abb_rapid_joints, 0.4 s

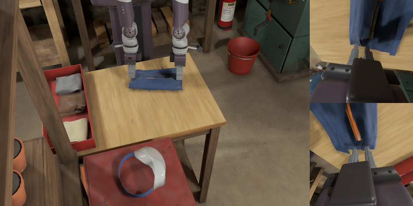R joints -20 31 64 72 -64 8 9, 419 -91 847, 20 -7 -98, 94 -28 21, 24. L joints -8 51 32 84 66 2 -163, 491 121 848, 22 -6 -97, -94 27 -23, 20. Torso joints 811. Base. Camera 1555 -219 1874, -66 14 -74, 23 97 -3
T_ROB_R: MoveAbsJ [-19.7,31.0,63.8,72.0,-63.8,8.3,9.3], vmax, fine, tool0;
T_ROB_R: g_MoveTo 23.9;
T_ROB_L: MoveAbsJ [-8.2,50.9,31.6,83.5,65.9,1.7,-163.5], vmax, fine, tool0;
T_ROB_L: g_MoveTo 20.4;
Set_torso [810.7];
Set_base [0.0,0.0,0.0];

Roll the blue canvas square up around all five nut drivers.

T_ROB_R: MoveAbsJ [-18.5,34.8,51.7,82.4,-59.0,6.7,3.6], vmax, fine, tool0;
T_ROB_R: g_MoveTo 27.9;
T_ROB_L: MoveAbsJ [-8.0,69.5,-8.9,107.9,52.8,1.8,-150.7], vmax, fine, tool0;
T_ROB_L: g_MoveTo 25.4;
Set_torso [818.4];
